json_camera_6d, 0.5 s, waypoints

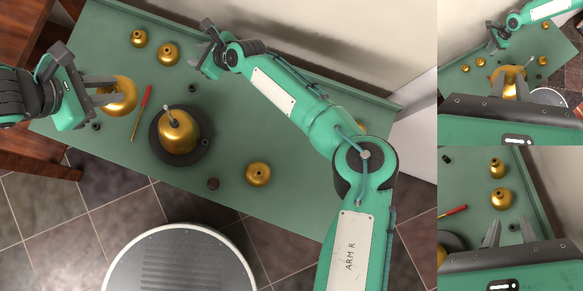R -57 -237 1059, -57 -19 80, 49 -86 14, 36. L -189 -99 721, 57 -16 80, 42 90 -12, 21. Base. Camera 1081, 1 -14 -99
{"right": {"position": [-0.057, -0.237, 1.059], "rotation": [-0.662, -0.471, -0.583, 0.490, -0.861, 0.138], "gripper": 0.036}, "left": {"position": [-0.189, -0.099, 0.721], "rotation": [0.700, -0.410, -0.585, 0.424, 0.897, -0.121], "gripper": 0.021}, "base": [0.000, 0.000, 0.000]}

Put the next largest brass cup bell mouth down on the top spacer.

{"right": {"position": [-0.056, -0.237, 1.060], "rotation": [-0.662, -0.471, -0.583, 0.491, -0.860, 0.138], "gripper": 0.036}, "left": {"position": [-0.102, -0.082, 0.710], "rotation": [0.715, -0.368, -0.595, 0.366, 0.922, -0.129], "gripper": 0.000}, "base": [0.000, 0.000, 0.000]}
